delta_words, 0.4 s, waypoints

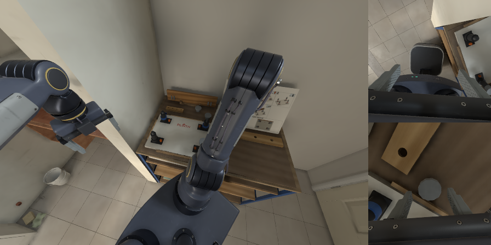R 227 654 391, 0 100 0, 45 0 -89, 67. L -285 361 214, 0 100 0, 69 0 73, 110. Base. Head -46 52. Camera 727, 0 79 61, 100 0 0

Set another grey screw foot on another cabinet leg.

R down 31 near 1 tipaway 0 L right 0 tipaway 0 B500500500 E500500
